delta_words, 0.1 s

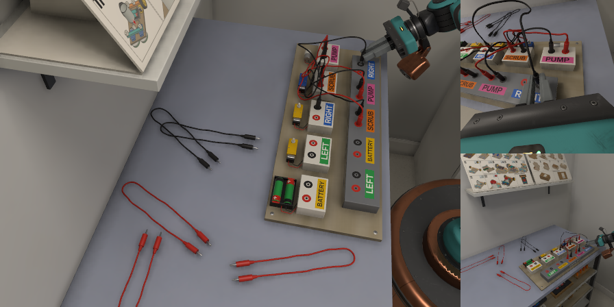R 386 776 980, -84 53 -12, -14 0 99, 11. Camera 852, 0 78 63, 100 0 0

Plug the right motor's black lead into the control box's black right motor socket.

R down 7 away 1 tipaway 0 close 10
